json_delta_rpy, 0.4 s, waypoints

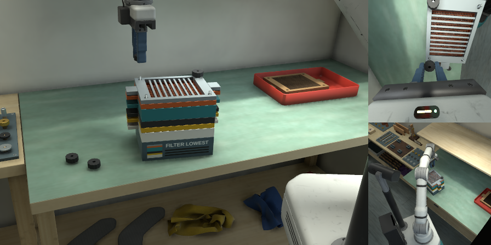R 382 535 1017, 0 0 -100, -93 -37 0, 26. Camera -539 426 1302, 90 0 -45, 1 -100 3

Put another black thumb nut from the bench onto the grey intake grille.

{"arm": {"position": {"x": -1.3, "y": 1.0, "z": -37.0}, "grip": 0.17}}
